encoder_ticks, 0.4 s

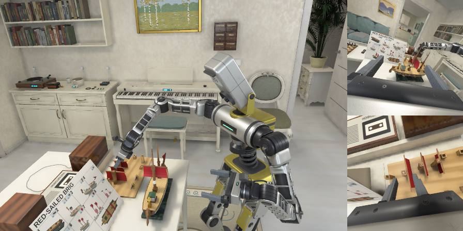R joints 95 46 -113 81 -117 63 83, 599 -358 916, 43 -30 -85, -60 -80 -2, 40. L joints -3 24 33 136 -84 73 -26, 375 218 1103, 62 -78 -7, -77 -62 13, 110. Torso joints 421. Base. Camera 808 814 1725, -40 -81 -42, -89 46 -4
3125,2577,762,2967,719,2759,2996,40,2015,2316,2419,3591,1095,2882,1750,110,421,0,0,2048

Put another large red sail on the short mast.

3097,2560,763,2926,713,2728,2990,40,2015,2316,2419,3590,1096,2882,1749,110,421,0,0,2048
